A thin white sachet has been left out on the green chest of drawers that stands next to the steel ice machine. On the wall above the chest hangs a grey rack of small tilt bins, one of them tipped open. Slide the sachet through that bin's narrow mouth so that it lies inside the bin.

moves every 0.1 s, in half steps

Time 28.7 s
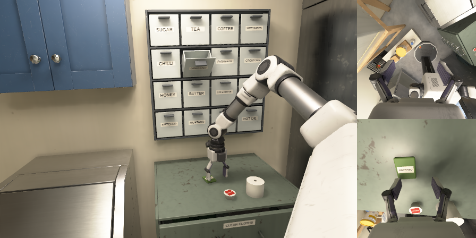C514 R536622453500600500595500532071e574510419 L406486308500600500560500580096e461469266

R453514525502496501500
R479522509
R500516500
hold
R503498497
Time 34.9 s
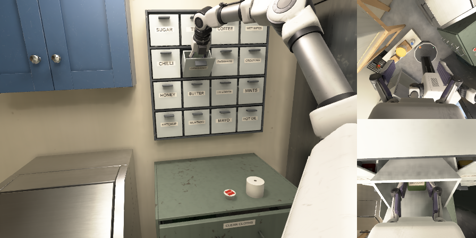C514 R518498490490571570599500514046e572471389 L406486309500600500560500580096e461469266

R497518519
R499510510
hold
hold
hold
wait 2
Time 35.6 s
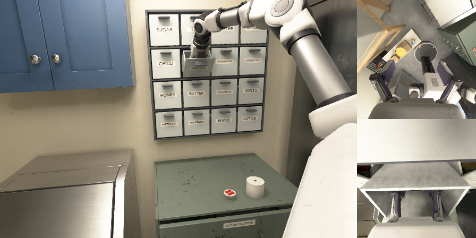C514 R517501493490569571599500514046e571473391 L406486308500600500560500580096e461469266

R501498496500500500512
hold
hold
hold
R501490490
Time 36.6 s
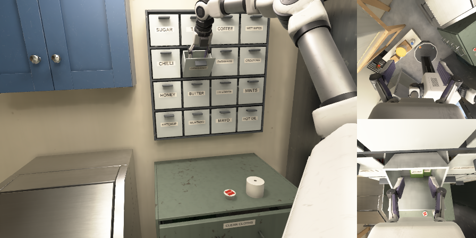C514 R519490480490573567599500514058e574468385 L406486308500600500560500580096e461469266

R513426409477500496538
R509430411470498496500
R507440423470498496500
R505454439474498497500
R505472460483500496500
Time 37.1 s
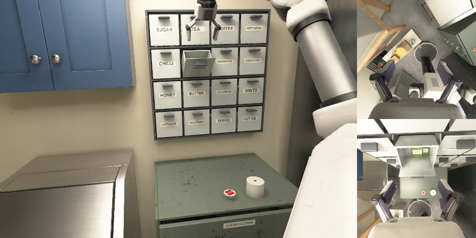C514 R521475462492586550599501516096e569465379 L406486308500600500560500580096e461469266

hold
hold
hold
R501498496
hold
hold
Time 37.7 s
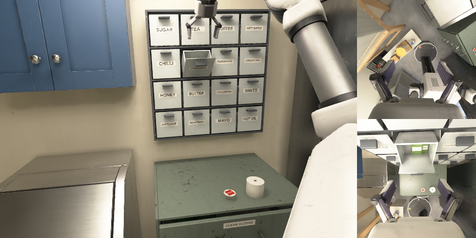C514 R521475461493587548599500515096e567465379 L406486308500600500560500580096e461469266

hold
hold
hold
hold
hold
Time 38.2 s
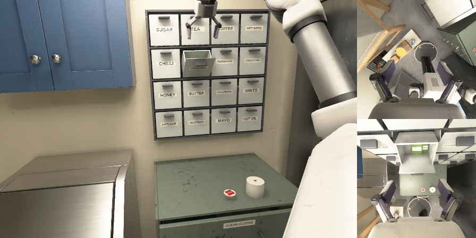C514 R521475461493587548599500515096e567465379 L406486308500600500560500580096e461469266

hold
hold
hold
hold
hold
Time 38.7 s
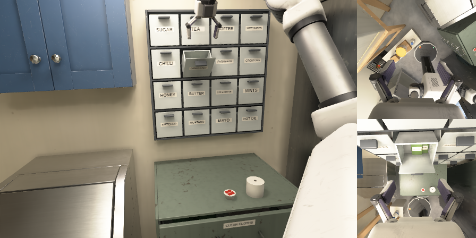C514 R521475461493587548599500515096e567465379 L406486308500600500560500580096e461469266

done
